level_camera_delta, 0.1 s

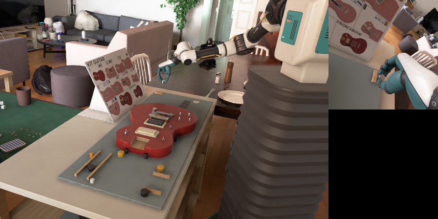R 39 499 1581, 0 100 1, -85 0 52, 13, tips 15 33 124, 24 59 125, 6 62 125, -10 41 57, -21 40 52. Base. Camera 604, 3 40 92, 100 -9 0

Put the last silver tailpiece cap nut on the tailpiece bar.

R495497458499464500487t501517494i499493498m500490496r500501499l500501499 B500500500
